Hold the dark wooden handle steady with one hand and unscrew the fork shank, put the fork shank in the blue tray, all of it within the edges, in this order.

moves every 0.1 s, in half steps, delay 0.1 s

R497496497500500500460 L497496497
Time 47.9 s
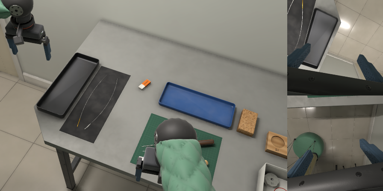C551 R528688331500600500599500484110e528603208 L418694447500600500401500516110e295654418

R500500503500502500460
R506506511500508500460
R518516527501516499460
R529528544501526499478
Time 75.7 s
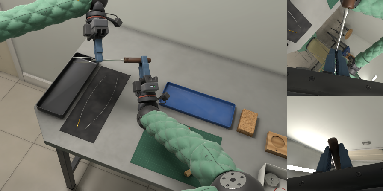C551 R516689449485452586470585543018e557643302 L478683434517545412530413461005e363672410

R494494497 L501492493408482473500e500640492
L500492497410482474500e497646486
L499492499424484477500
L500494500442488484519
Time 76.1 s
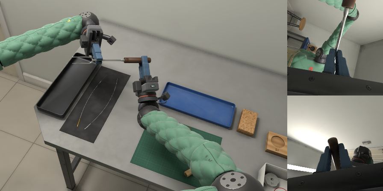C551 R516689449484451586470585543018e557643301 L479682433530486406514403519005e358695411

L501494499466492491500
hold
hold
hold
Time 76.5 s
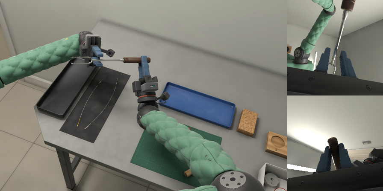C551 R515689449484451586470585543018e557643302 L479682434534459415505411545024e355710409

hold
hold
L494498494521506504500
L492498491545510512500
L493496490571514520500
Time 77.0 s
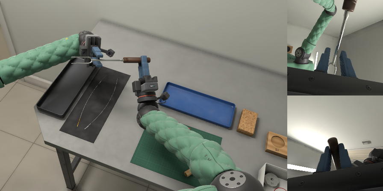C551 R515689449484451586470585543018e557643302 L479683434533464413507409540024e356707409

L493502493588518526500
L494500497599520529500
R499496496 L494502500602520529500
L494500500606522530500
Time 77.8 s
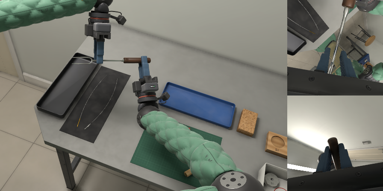C551 R515689448484451586470585543018e557643302 L478684434497586450534453418024e364645406

L497498506603522530500
L497496503602520529500e549396427
L497494503597520527500
L497492500582518523500
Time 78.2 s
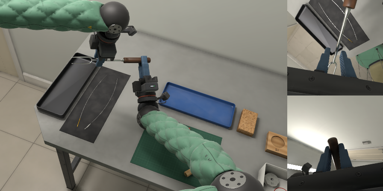C551 R515689449484451586470585543018e557643302 L477684436471589534518540410024e370612389

L499494499561512516476
L497498500534506509500
hold
hold
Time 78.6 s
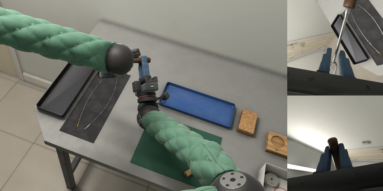C551 R515689449484451586470585543018e557643303 L477684436467567567506572431005e375605382

L497498497499500499500
L497498494483496494500
L499498493463492488500
L499500496439488481500
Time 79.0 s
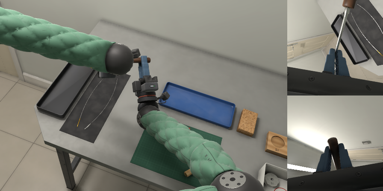C551 R515689449484451586470585543018e557643302 L477684436467573560508566425005e372608385

L497504494422484476500
L497502494414482473500
L499500493410480474500
L501500490410482474500
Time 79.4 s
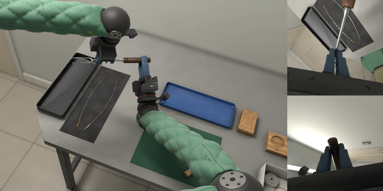C551 R515689449485451586470585543018e557643302 L477684435477596515523521405005e366621396

L501498490411482473500
R497494494 L501496490408482473500
L500496492408482473500
L501496490408482473500
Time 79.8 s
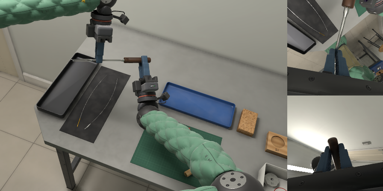C551 R516689449485452586470585543018e557643302 L478684434501582442533446423005e364652408

L500494492410482474500
L500494492408482473500
L501494493411482473500e513638496
L500492494408482473500
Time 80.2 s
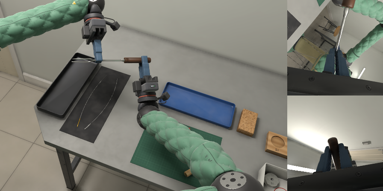C551 R516689449485451586470585543018e557643301 L478683433522528407525406478005e361680411

L501490496410484474500
L500492500425486478500
L500494500445490484519
L499494499469494491500
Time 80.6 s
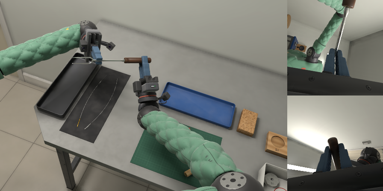C551 R516689449484451586470585543018e557643301 L479682433532472409509406532005e356703410

hold
hold
hold
L496498496518502504500
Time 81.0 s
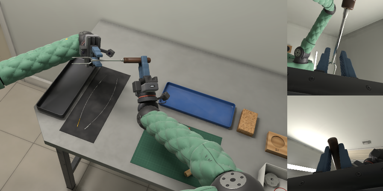C551 R515689449484451586470585543018e557643302 L479682433533459415505411545024e355710409

L494500494542508512500
R497494497 L494498491568514520500e555370505
L494500491589518527500e565338498
L493498496602520529500
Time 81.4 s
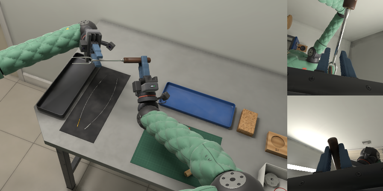C551 R515689449484451586470585543018e557643302 L479683433529496404517402509024e360686411

L492502500603520530500
L493502501602520529500
L493502504603522530500
L494502506603522530500
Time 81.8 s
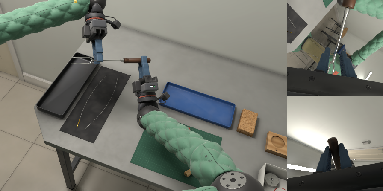C551 R515689449484451586470585543018e557643302 L478684433507569428533430437024e364653408

L496500504602520529500e530372454
L496498504604520529500
L496496504603520530500
L496494504602522529500
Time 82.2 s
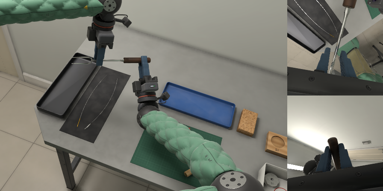C551 R515689449484451586470585543018e557643302 L477685435484598486530491405024e364630401

L496494504599520529500
L497494503585518523500
L500496500562514517476
L497498500534506509500
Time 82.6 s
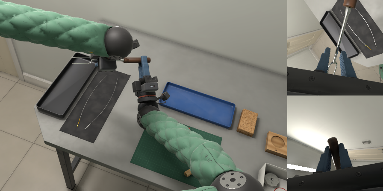C551 R515689449484451586470585543018e557643302 L477684436468574559509565424024e374606383

hold
hold
L496498496499500499500
R499496496 L497498494483496494500
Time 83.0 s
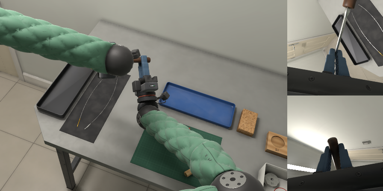C551 R515689449484451586470585543018e557643302 L477684437467567567506572431005e375605382

L499498493463492488500
L499500496441488483500
L497502494422484476500
L497502494414482473500
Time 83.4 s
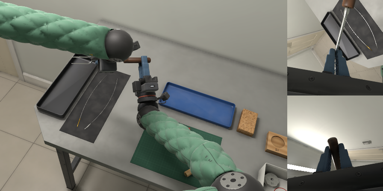C551 R515689449485451586470585543018e557643302 L477684435471588539516544412005e368616393

R497496497 L499500493410482474500
L501498490411482475500
L503498489410482474500
L500498489410482474500
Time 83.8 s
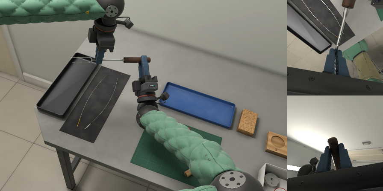C551 R515689449485452586470585543018e557643302 L478684435486597481530486406005e365633402

L499496490408482473500
L500496492408482473500
L500494492408482473500
L501494490410482474500
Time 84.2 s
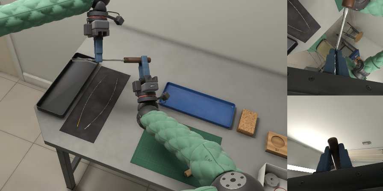C551 R516689449485452586470585543018e557643302 L478684434512558419531421448005e363666410

L501492493410482474500e516634496
L500492494408482473500
L500492497410482474500
L500494500424486477500
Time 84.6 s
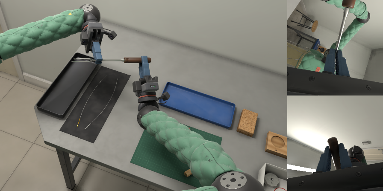C551 R516689449484451586470585543018e557643301 L478683433528502404519402503005e359687412

L500492500445490484519
L500494497469494491500
hold
L499496496497498500500
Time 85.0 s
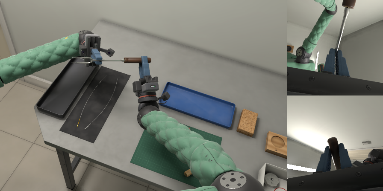C551 R515689449484451586470585543018e557643302 L479682434533460414505410544013e355709409

L497496497
hold
hold
hold
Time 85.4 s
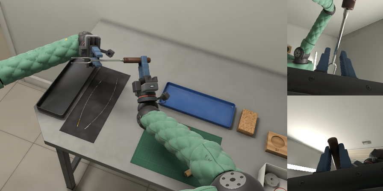C551 R515689449484451586470585543018e557643302 L479682433533459415505411545024e354710409

L496498496521506504500
L493498493547510513500
L494496491572514522500
L494502494590518526500
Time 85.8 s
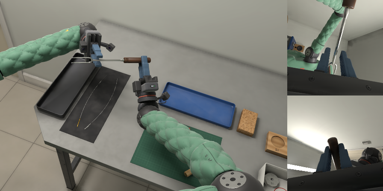C551 R515689449484451586470585543018e557643302 L478683433530489405515402516024e358695411

L494500497602520529500
L493502499603520530500
L493502501603520530500e550348471
R497496497499500501500 L493500504602520529500
